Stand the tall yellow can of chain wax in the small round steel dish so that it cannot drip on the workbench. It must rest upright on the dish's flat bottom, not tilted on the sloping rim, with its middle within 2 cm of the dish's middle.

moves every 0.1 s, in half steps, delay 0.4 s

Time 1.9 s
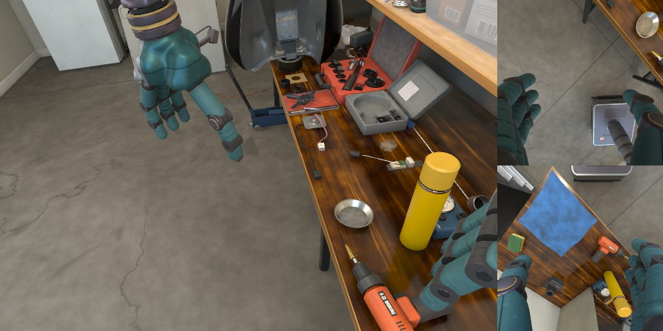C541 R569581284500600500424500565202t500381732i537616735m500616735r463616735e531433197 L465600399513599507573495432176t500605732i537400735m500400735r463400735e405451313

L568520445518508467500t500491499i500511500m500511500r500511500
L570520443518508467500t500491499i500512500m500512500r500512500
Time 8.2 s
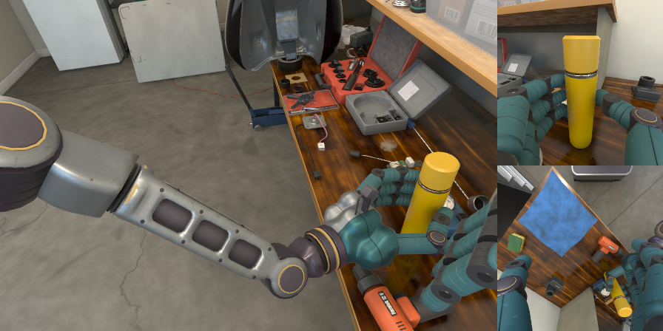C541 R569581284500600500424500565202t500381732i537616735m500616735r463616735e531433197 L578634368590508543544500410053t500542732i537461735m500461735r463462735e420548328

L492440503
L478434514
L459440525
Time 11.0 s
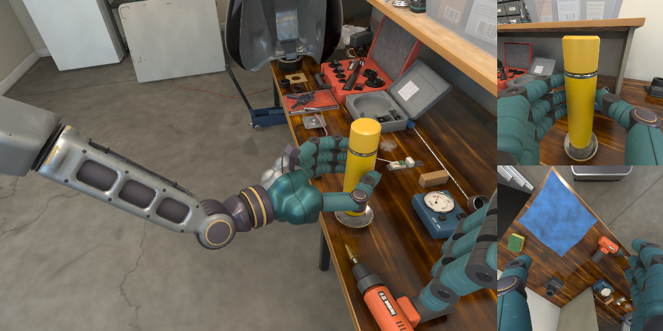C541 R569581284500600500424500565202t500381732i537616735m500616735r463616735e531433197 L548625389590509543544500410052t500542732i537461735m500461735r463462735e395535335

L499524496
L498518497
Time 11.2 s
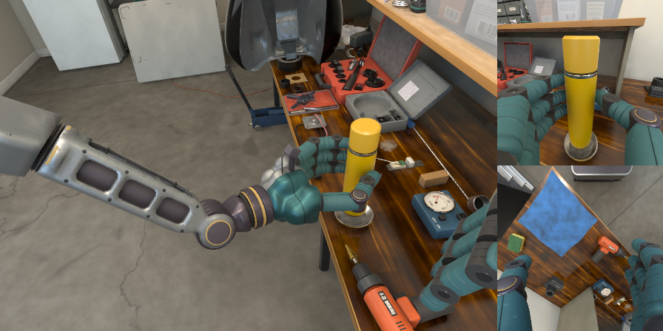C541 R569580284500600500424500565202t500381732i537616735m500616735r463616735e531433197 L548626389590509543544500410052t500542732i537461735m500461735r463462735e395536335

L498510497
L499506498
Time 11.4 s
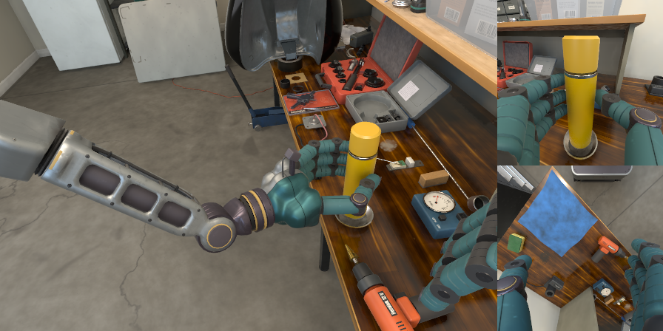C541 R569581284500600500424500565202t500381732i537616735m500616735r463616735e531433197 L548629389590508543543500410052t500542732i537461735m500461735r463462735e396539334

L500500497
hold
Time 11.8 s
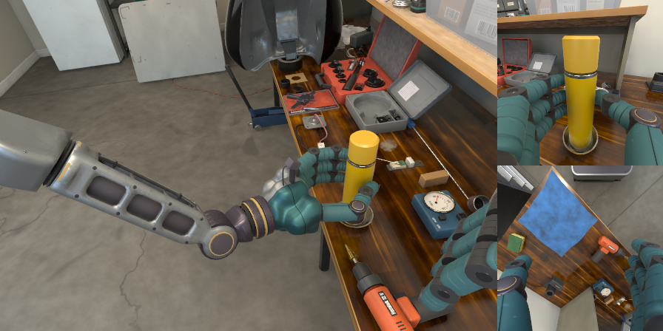C541 R569581284500600500424500565202t500381732i537616735m500616735r463616735e531433197 L548633389590508543543500410052t500542732i537461735m500461735r463462735e397542334

Lt500489497i500506498m500506498r500506498
Lt500501500i500501500m500501500r500501500
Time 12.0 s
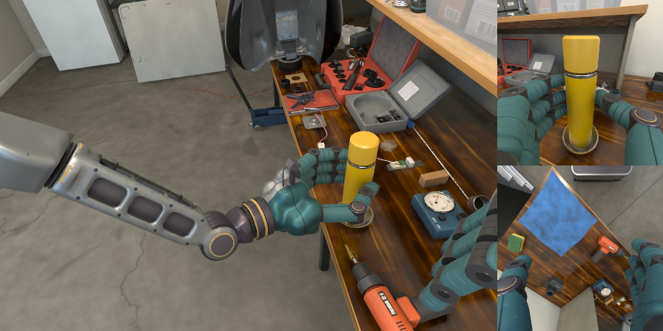C541 R569580284500600500424500565202t500381732i537616735m500616735r463616735e531433197 L548633389590508543544500410052t500542732i537461735m500461735r463462735e397542334

Li500499500m500499500r500499500
Lt500501500i500498500m500498500r500498500
L498496497t500501500i500497500m500497500r500498500
L495494496t500502500i500497500m500497500r500497500
L487492492t500509500i500491500m500491500r500491500
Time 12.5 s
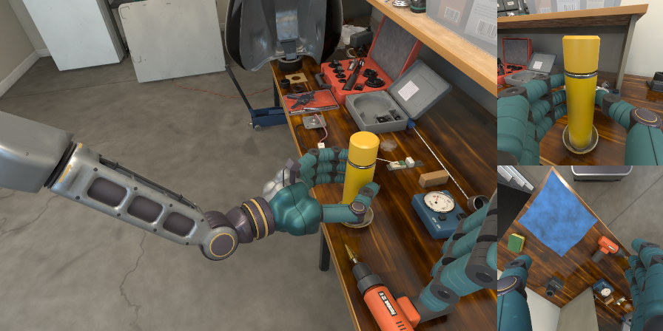C541 R569581284500600500424500565202t500381732i537616735m500616735r463616735e531433197 L548633389590508543544500410056t500544732i537460735m500460735r463461735e397542334

L476492488t500515500i500487500m500487500r500486500
L462492479t500518500i500483500m500483500r500483500
L451490474t500519500i500482500m500482500r500482500
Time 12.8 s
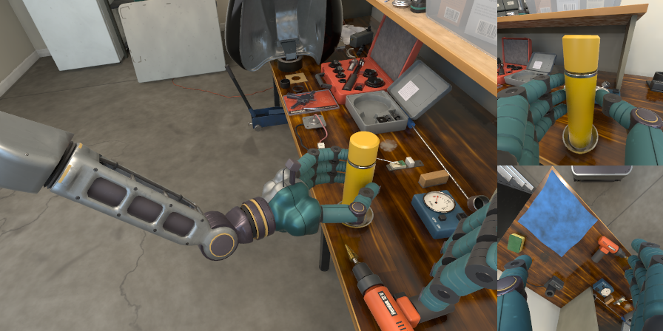C541 R569581284500600500424500565202t500381732i537616735m500616735r463616735e531433197 L548633389590509543544500410058t500545732i537458735m500459735r463459735e397542334

L436482468t500515500i500484500m500484500r500484500
L428474463
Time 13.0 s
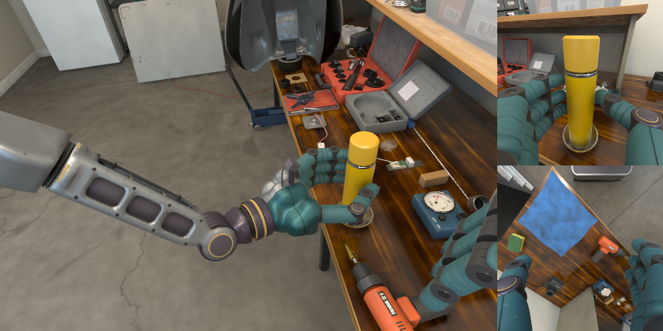C541 R569581284500600500424500565202t500381732i537616735m500616735r463616735e531433197 L546633388590509544544500410066t500548732i537454735m500454735r463455735e395541334

L422468461
L427462462
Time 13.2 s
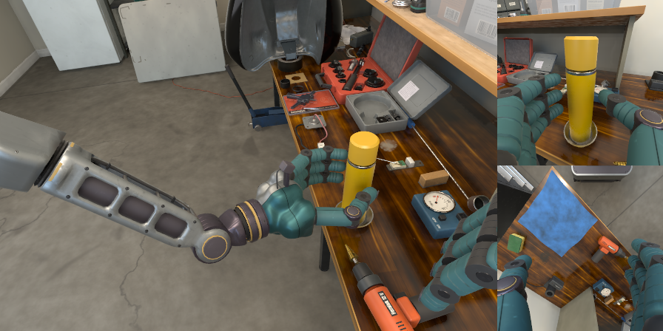C541 R569581284500600500424500565202t500381732i537616735m500616735r463616735e531433197 L542633386589509544544500410087t500559732i537444735m500444735r463444735e391539335

L436460468
L448462474
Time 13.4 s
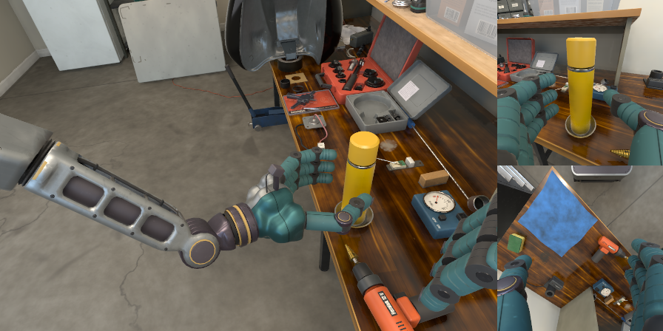C541 R569581284500600500424500565202t500381732i537616735m500616735r463616735e531433197 L535631383589509544545500410106t500568732i537434735m500434735r463434735e385536335

L462470479
L473478483
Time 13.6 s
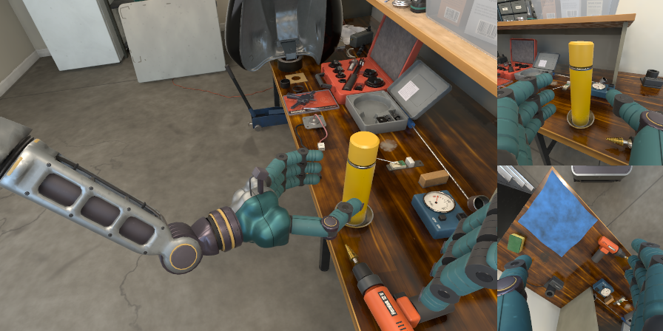C541 R569580284500600500424500565202t500381732i537616735m500616735r463616735e531433197 L527628379589509545545500411111t500571732i537431735m500432735r463431735e378531336

L486484491
L495492496502502499500
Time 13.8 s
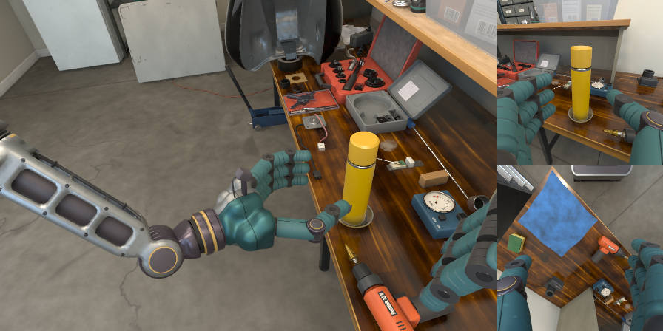C541 R569580284500600500424500565202t500381732i537616735m500616735r463616735e531433197 L521624376589509544545500411111t500571732i537431735m500431735r463431735e373527336

L500496497
hold
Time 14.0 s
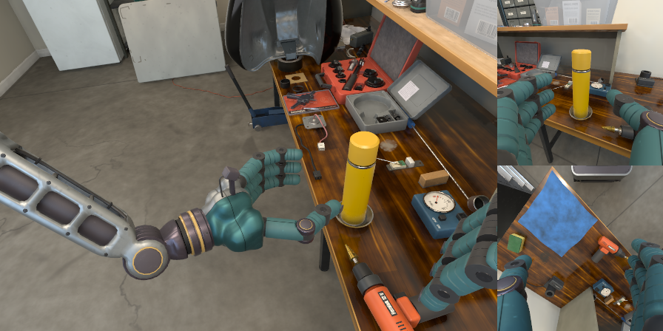C541 R569580284500600500424500565202t500381732i537616735m500616735r463616735e531433197 L517622374589509544544500410111t500571732i537431735m500431735r463431735e371525335

hold
hold
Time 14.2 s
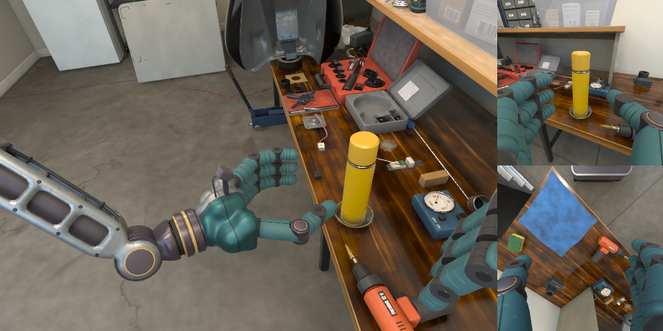C541 R569580284500600500424500565202t500381732i537616735m500616735r463616735e531433197 L516621374589509544544500410111t500571732i537431735m500431735r463431735e370524335

hold
hold
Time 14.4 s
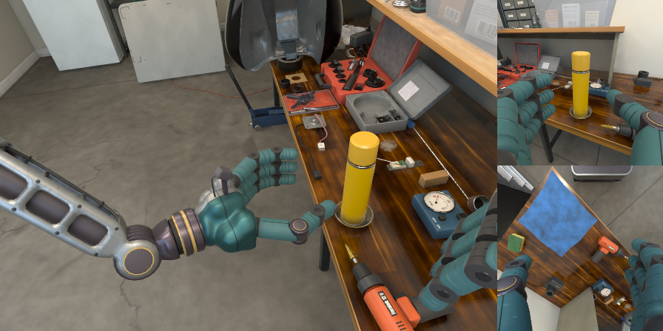C541 R569581284500600500424500565202t500381732i537616735m500616735r463616735e531433197 L516621374590509543544500410111t500571732i537431735m500431735r463431735e370524335

hold
hold
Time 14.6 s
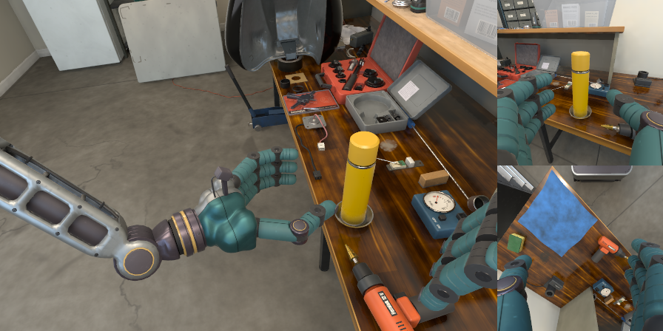C541 R569581284500600500424500565202t500381732i537616735m500616735r463616735e531433197 L516621374590509543544500410111t500571732i537431735m500431735r463431735e370524335

hold
hold
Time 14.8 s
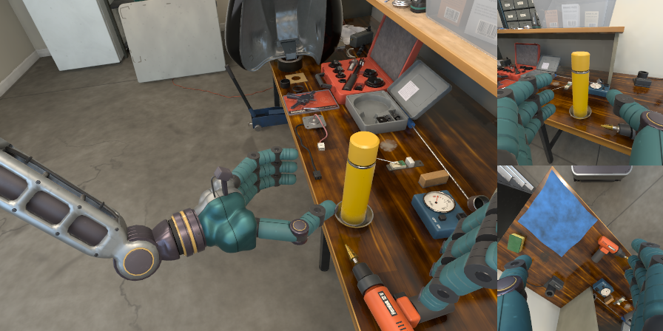C541 R569580284500600500424500565202t500381732i537616735m500616735r463616735e531433197 L516621374590509543544500410111t500571732i537431735m500431735r463431735e370524335

hold
hold
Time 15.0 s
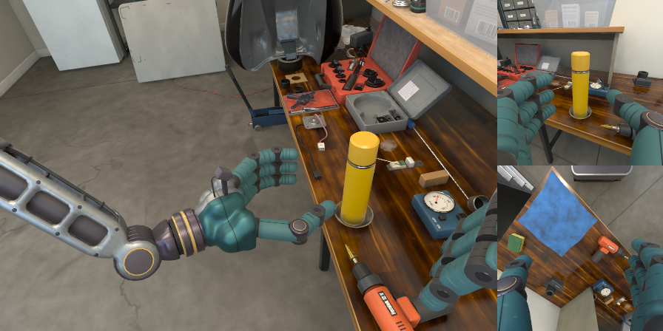C541 R569581284500600500424500565202t500381732i537616735m500616735r463616735e531433197 L516621374590509543544500410111t500571732i537431735m500431735r463431735e370524335

hold
hold
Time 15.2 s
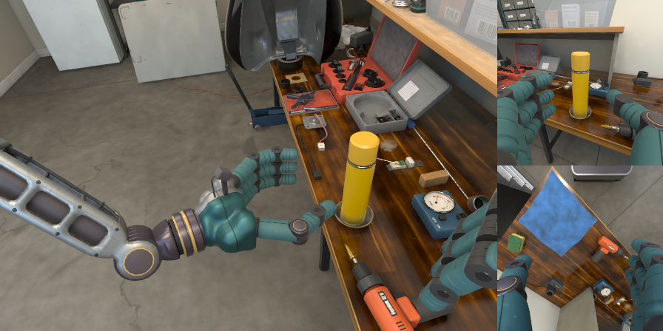C541 R569581284500600500424500565202t500381732i537616735m500616735r463616735e531433197 L516621374590509543544500410111t500571732i537431735m500431735r463431735e370525335

done
